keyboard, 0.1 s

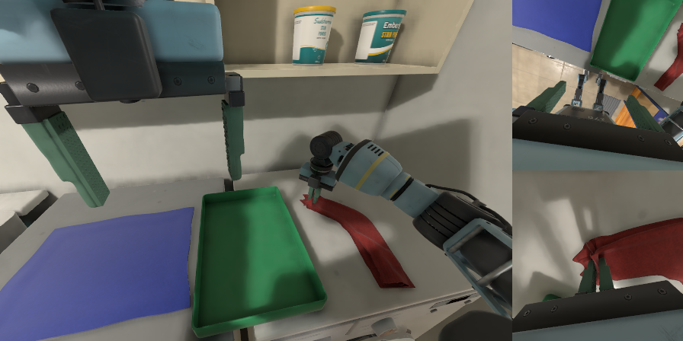R 201 437 486, -1 100 1, 81 1 -59, 7. L -80 99 140, 0 100 0, 95 0 32, 110. Base. Head -18 33. Camera 1303, 0 55 84, 100 0 0

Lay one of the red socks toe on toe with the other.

R> x1
